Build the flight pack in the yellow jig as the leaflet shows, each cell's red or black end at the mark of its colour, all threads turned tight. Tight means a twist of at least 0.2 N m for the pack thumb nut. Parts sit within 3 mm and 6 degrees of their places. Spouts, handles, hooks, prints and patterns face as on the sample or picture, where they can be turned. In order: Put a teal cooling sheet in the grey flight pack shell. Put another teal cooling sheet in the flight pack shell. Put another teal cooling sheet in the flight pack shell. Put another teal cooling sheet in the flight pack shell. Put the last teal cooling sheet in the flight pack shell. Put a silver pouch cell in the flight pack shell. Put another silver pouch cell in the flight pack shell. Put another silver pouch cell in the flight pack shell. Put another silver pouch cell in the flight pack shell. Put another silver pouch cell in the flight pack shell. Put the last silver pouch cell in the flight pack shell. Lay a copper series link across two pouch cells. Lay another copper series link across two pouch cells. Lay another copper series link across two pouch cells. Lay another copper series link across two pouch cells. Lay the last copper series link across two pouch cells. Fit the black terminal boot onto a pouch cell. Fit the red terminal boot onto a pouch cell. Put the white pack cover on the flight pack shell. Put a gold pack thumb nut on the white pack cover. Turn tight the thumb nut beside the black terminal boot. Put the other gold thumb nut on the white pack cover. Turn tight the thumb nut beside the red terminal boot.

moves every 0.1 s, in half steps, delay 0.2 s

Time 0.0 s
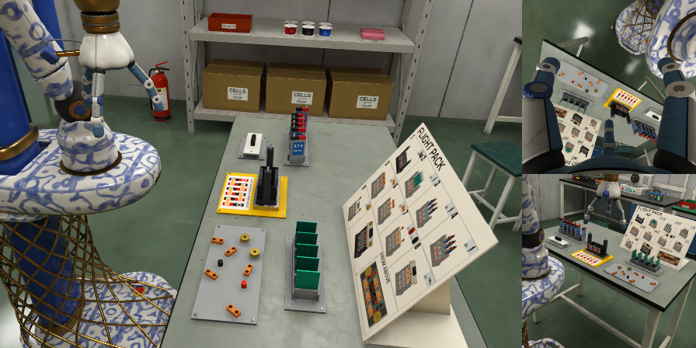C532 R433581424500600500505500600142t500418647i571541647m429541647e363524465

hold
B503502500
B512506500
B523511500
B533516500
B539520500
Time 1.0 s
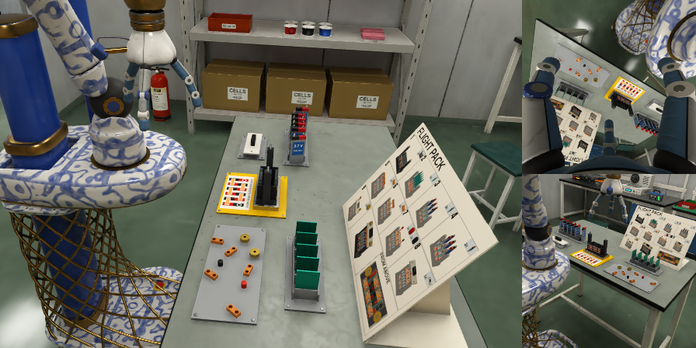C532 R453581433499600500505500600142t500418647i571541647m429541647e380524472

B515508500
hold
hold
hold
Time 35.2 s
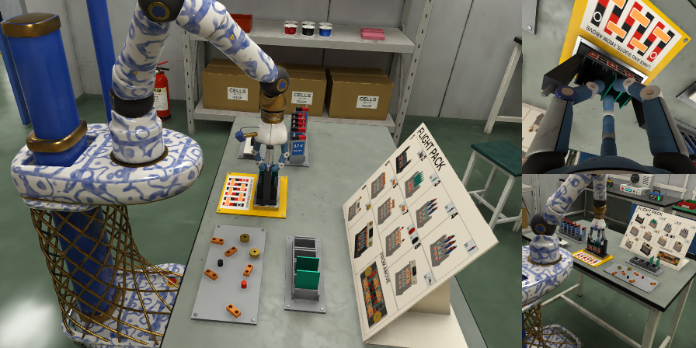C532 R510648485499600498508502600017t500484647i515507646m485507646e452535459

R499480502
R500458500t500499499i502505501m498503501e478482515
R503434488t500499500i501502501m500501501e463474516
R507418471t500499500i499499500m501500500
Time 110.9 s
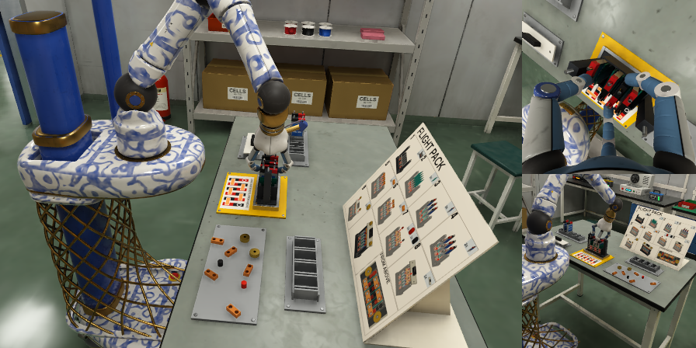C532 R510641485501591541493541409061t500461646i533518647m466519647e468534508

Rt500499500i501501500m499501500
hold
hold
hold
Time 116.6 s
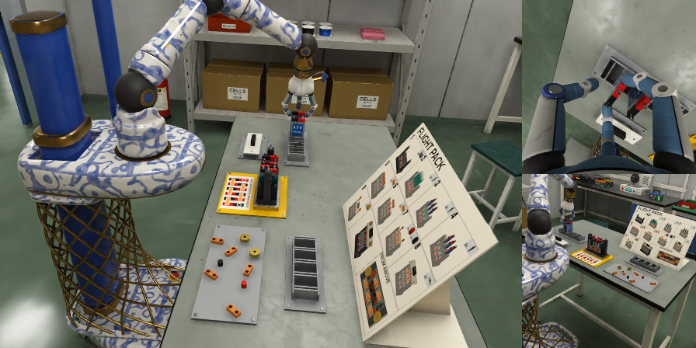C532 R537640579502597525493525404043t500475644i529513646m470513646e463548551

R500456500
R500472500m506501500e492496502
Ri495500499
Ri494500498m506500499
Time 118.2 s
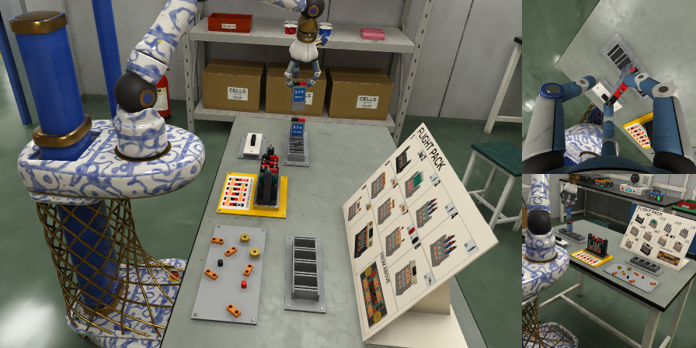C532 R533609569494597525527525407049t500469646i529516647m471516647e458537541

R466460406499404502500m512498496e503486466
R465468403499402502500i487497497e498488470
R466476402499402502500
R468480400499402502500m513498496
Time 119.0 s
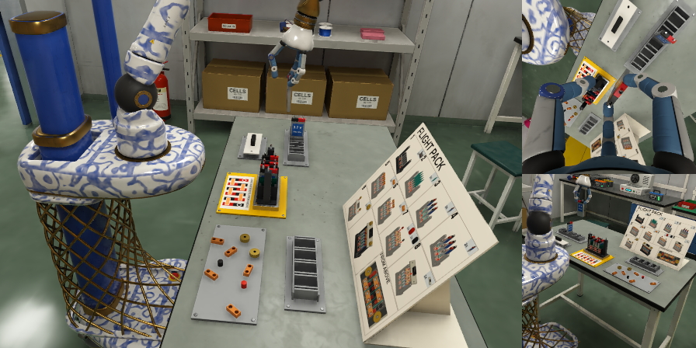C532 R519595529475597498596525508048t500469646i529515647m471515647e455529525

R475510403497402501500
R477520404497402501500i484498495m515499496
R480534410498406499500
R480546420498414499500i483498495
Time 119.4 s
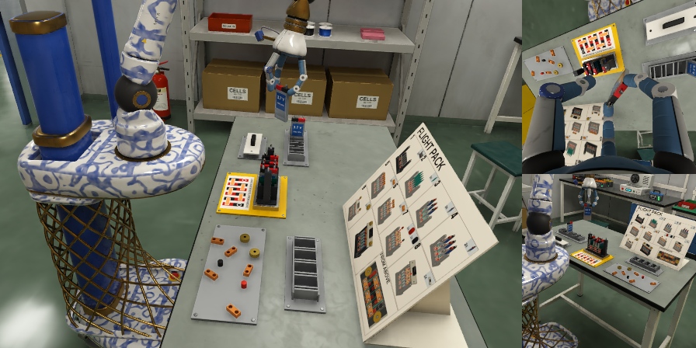C532 R514596507482597482569526568048t500469646i529515647m471515647e447524517

R484562432498428499500m516499496
R487572446497444501500i483498495
R491572466500462500500i482498495
R494564480500476500500m517498496
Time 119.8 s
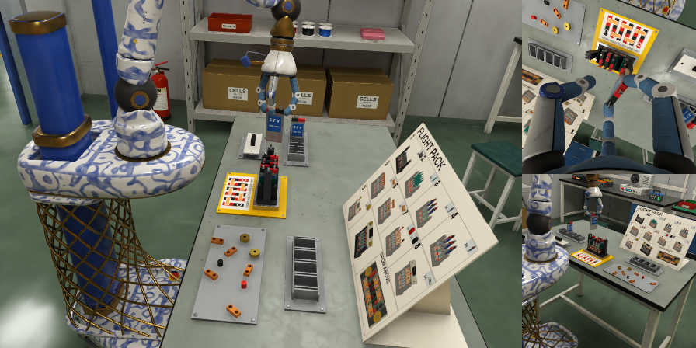C532 R511605493494597475526526593048t500469646i529515647m471515647e438521510

R497548491
R499532497498496499500m518497495
Ri482498495
R500504500i481498494m519497494
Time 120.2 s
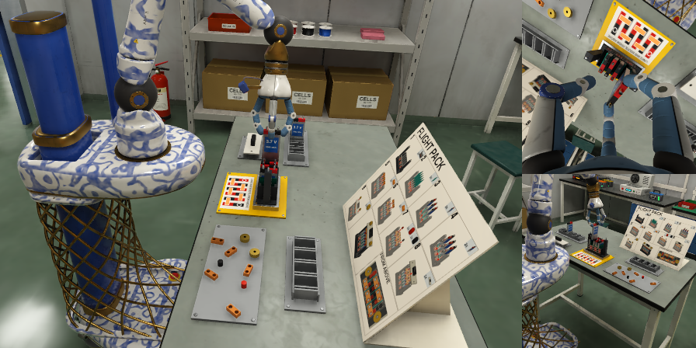C532 R511619488498597474507526596048t500469646i528516647m471516647e440521509

hold
Rm520497494
Ri481497494
hold
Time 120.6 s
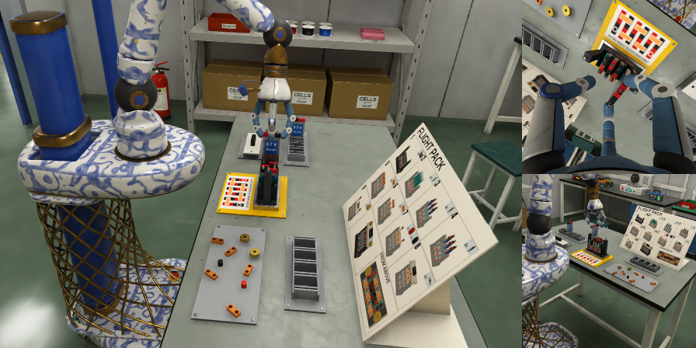C532 R511621488499596474507526596048t500469646i528516647m471516647e441521509

Ri480497494m521496493
hold
hold
R498504499m522496492
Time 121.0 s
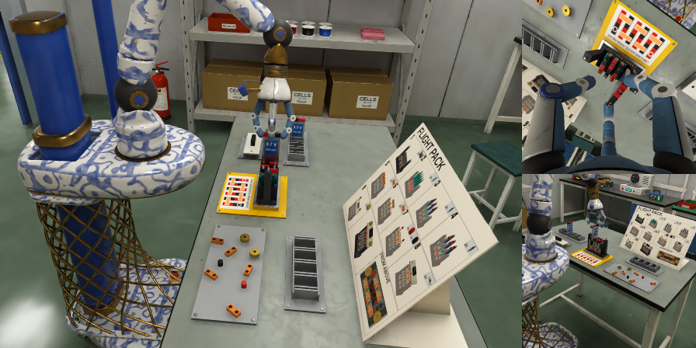C532 R511621488499596474507526596048t500469646i528516647m471516647e441521509

R498510499i479497493
R498516499m522496492
R498518499i478496493m522496492
R497516501
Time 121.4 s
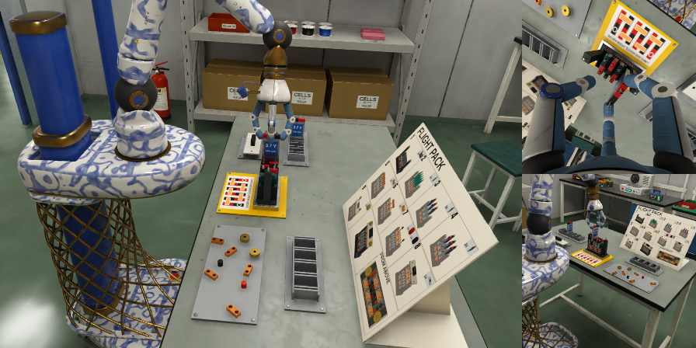C532 R510622487499596474507526596048t500469646i529516647m471516647e441521510

R498514499501500498500m523496492e506502509
R498518499
R497520501i477496492
R500514500
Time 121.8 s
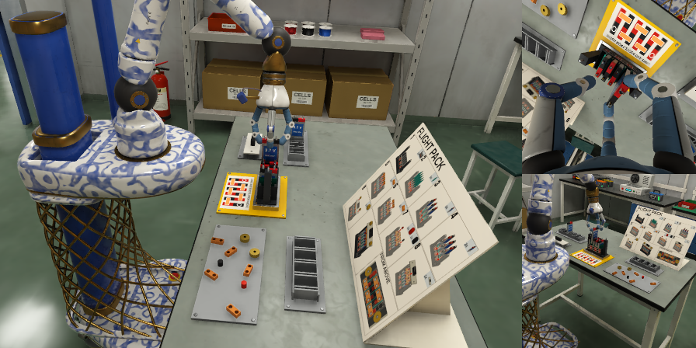C532 R510626487499597474507526596048t500469646i529516647m472516647e443522511

Rm524496492
Ri476496492
hold
Ri476496491
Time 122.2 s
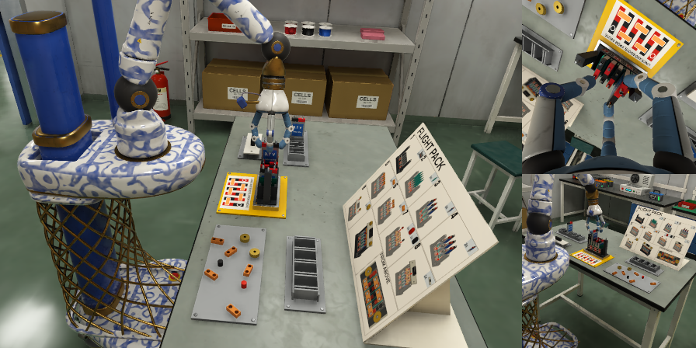C532 R510628487499597474507526596048t500469646i529516647m472516647e444522512

Rm525496491
R500510500497500501500i475495491
R499532502492500502500
R498548506487500501500
R500554507486500500500m526496491
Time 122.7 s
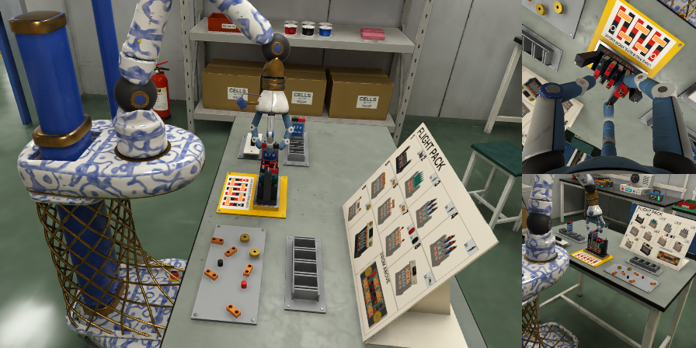C532 R510630487499596473507527596048t500469646i528516647m472516647e445522512

R499544504488500500500i474495490
R499528502
R497512501t500494500i479499491m521499492
R498502499500500500500t500488500i485502493m515503494
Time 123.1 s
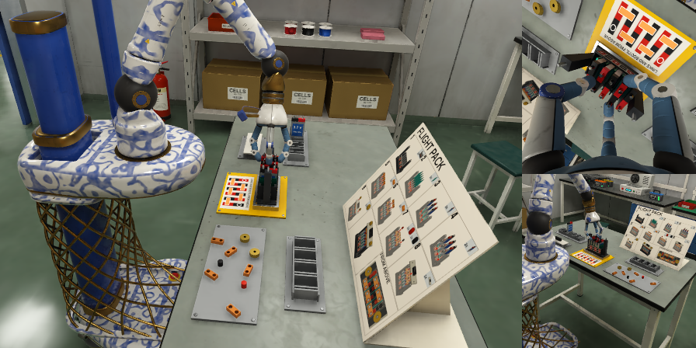C532 R510640488499593464507536593048t500469646i528516647m472516647e452526518

R500500500t500487500i489504494m512505495
Ri491505495m511505495
Ri492504497m509504496
Ri494503498m507503497
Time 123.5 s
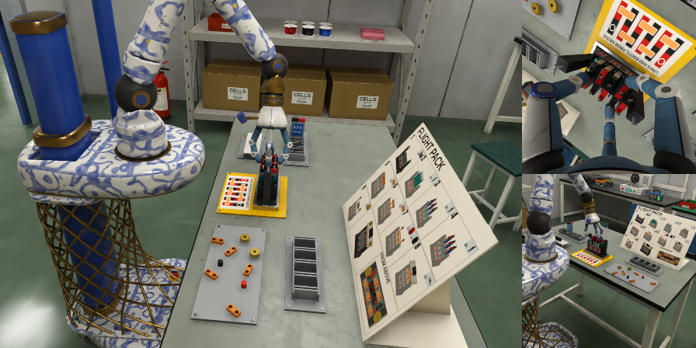C532 R510641488499593464507536593058t500458646i529519645m471519645e453526519

Ri495503499m505503498
Ri497503500m504503500
Ri499503500m502503500
Ri500504501m501504501
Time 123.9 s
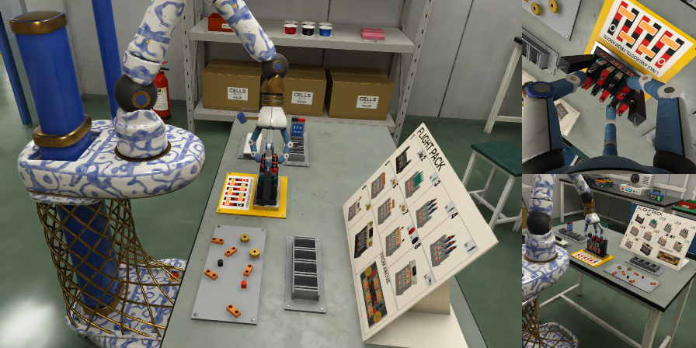C532 R510641488499593464507536593062t500456646i529521644m470522644e453527519

Ri501503501m500504501
Ri502503501m498503501
Ri503503501m497503501
Ri507498501m494498501
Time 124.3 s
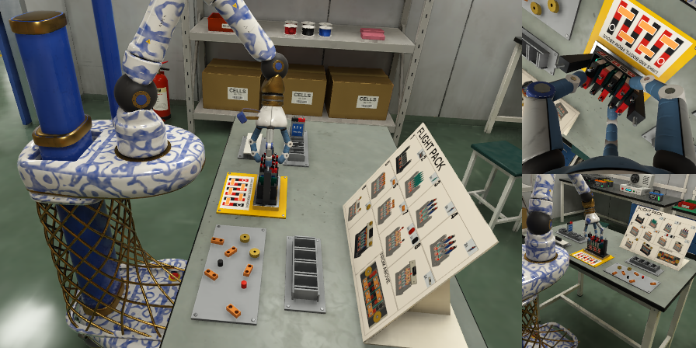C532 R510641488499593464507536593066t500456646i531525645m470525645e453526519

Ri507497501m493497501
Rm494496500
hold
Rm498499500
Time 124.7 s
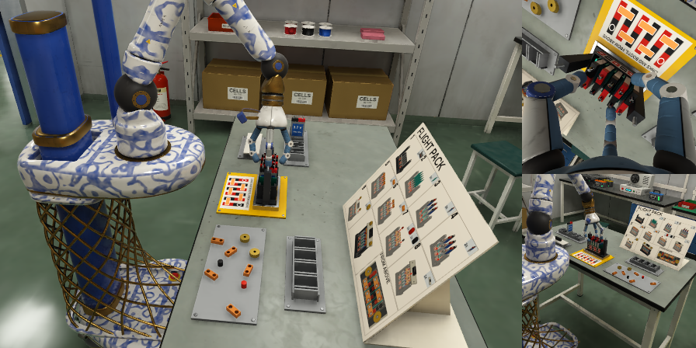C532 R510641488499593464507536593071t500456646i537523647m464524647e453526519

hold
hold
hold
hold
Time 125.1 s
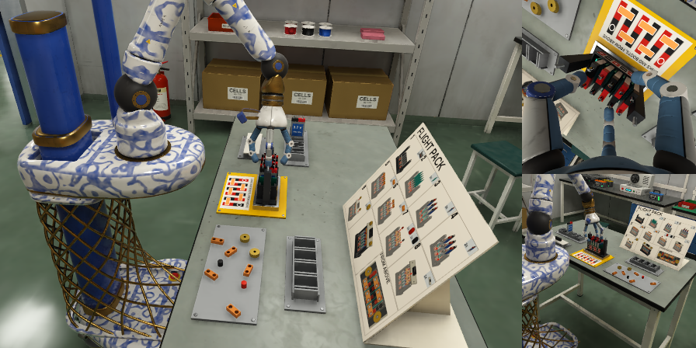C532 R510641488499593464507536593073t500456646i538522647m461522647e453526519

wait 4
R500496500
R500480500
R502462504t500503500i498498500m502499500
R509448527502500501500i496497500m505498500
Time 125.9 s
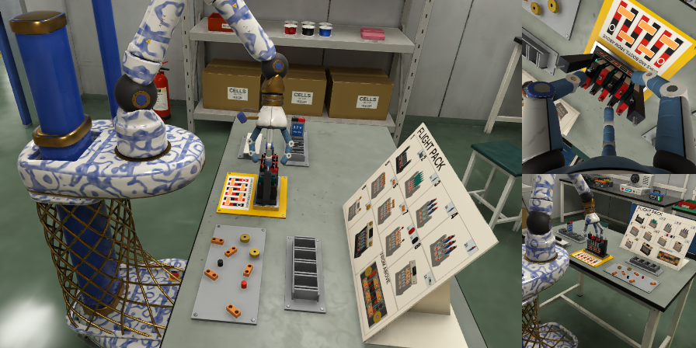C532 R510641488499593464507536593073t500456646i538522647m461522647e453526518

R520448554t500513498i483490496m517490496
R528460581503500499500t500501500i498499500m501499500
R535474597504500501500t500500501m499501500
R537484603504500501500
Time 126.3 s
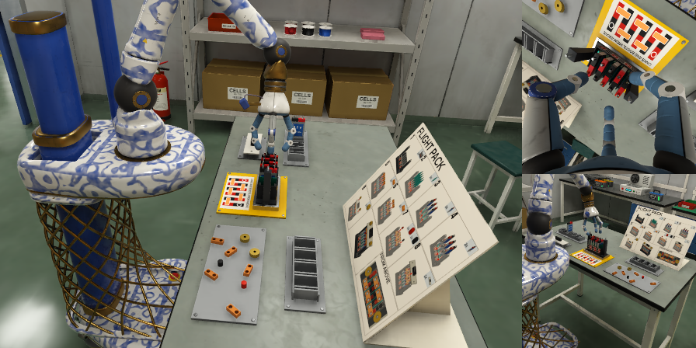C532 R512631494499594465507535593063t500460646i534519646m466520646e448524517

R537492603504500501500
R537496603504500501500
R537498603506500499500e530528546
R537502603506500499500e530532549
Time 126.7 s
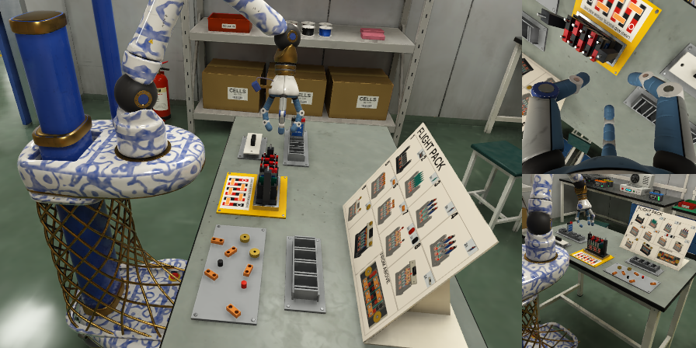C532 R519627515499594467507533594064t500460647i535520647m466520646e451527524

R536504602506500499500e533536545
R539508602507500500500e535540545
R537512601
R534518594504500501500
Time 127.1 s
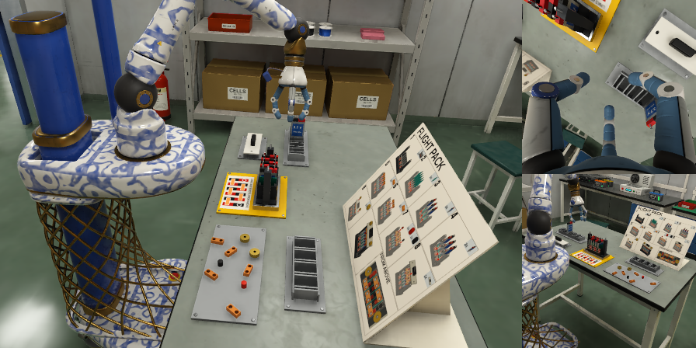C532 R527627537498595469507531595064t500460647i535520647m465521646e458534533

R531524585506500499500
R524528559
R512526532
R506516513
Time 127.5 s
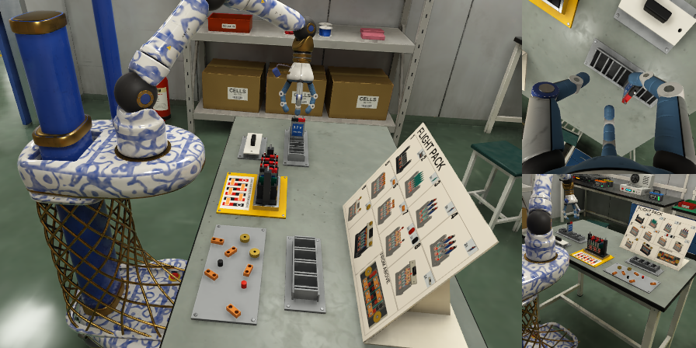C532 R534630557498596472507528596064t500460647i535520647m465521646e466544543

hold
hold
hold
hold
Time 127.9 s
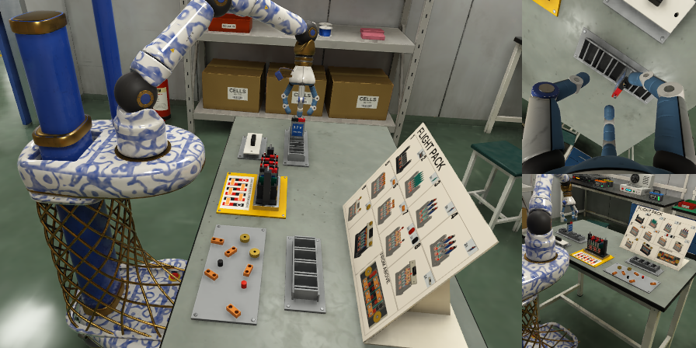C532 R536634561499596473507527596064t500460647i535520647m465521646e468548545

R500504500
R500512500
R498528499
R498538499500502500500
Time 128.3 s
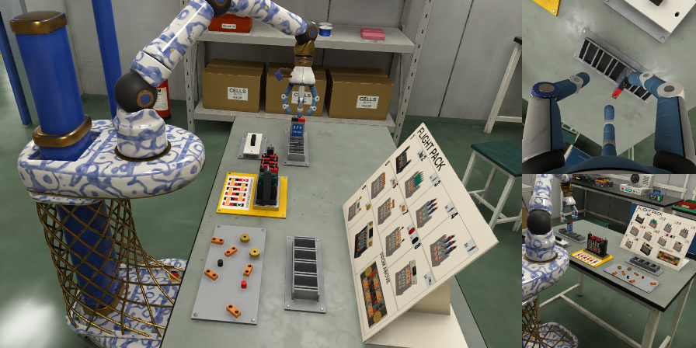C532 R536635561499596473507527596064t500460647i535520647m465521646e468547545

R500530500
R500516500
R500506500
hold
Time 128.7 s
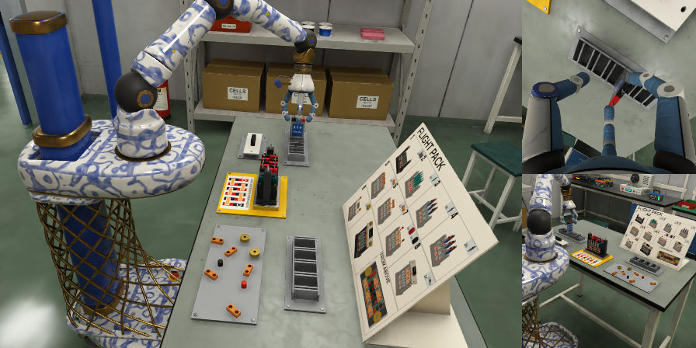C532 R536641561498596473508527596064t500460647i535520647m465521646e469550546

hold
Rt500504500i497499500m502499501
Rt500506500i496498500m506496501
Ri496498500m504497500
Rt500506500i496497500m504497500
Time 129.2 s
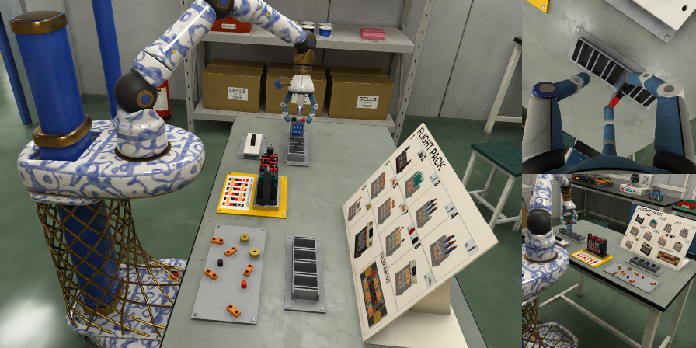C532 R536642561499596473508527596062t500461647i534520647m466520647e470550546

Ri496497500m504497500
Rt500501500i498499500m501499500
Rt500503499i496498499m505497499
Rt500506498i491496497m509496497
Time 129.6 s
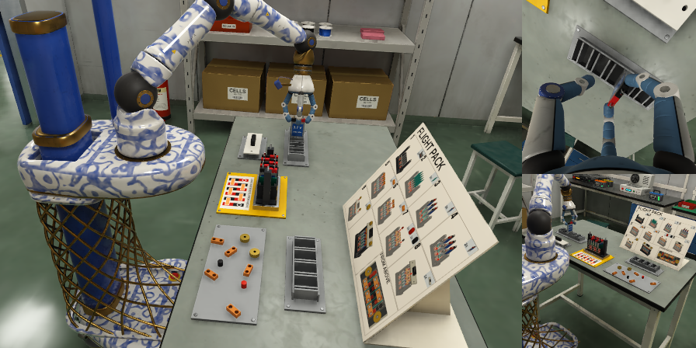C532 R536642561499596473508527596051t500468647i530517647m470517647e470550546

Rt500509497i489494496m512494496
R499494502
R501488503t500496501i497501500m503501500
R501472503i497502501
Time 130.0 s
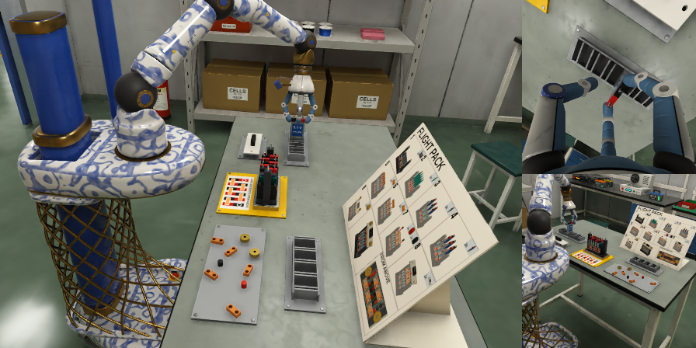C532 R536642561498596473508527596044t500475645i529514646m471514646e470550546

R502460501i496502501
R500452500i495501500m504501500
R500456500i494500500m505501500
R500472500i493500499
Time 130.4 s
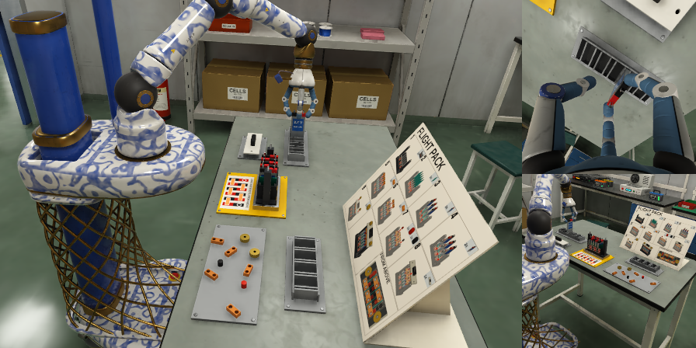C532 R536635562499596473508527596049t500470646i530516647m470516647e469548546

R500488500i493499499m506500499
Rm507499498
Ri493498498m508498498
Ri492498498
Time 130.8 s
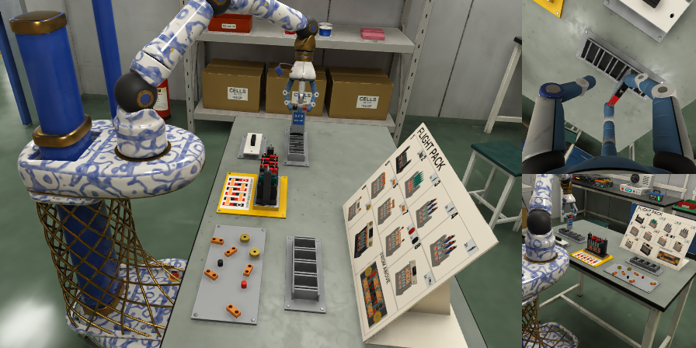C532 R536631562499596473508527596050t500469646i529517648m470517648e468547544

R497496491500508500500i492497497m508498497
R492490480500520500500i491497497m509497497
R486482462500536500500
R479474448500552500500m510497497
